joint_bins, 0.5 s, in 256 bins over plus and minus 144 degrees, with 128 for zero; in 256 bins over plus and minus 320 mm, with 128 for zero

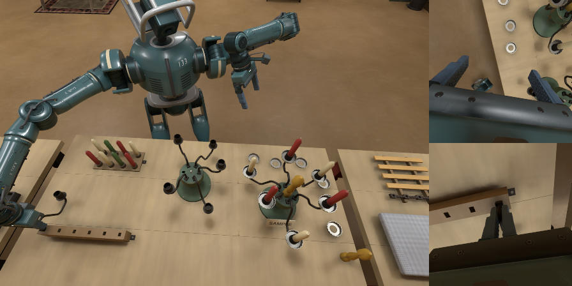R joints 99 52 -119 38 -69 79 2, 543 -566 87, 4 -1 -100, -32 -95 -1, 8. L joints 152 61 -114 132 -72 104 109, 328 286 311, 30 30 -91, 72 -69 1, 110. Torso joints 338. Base. Camera 851 -12 846, -54 16 -83, 27 96 1

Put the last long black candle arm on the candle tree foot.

138 131 125 141 126 131 131 0 128 128 128 128 128 128 128 255 128 128 128 128
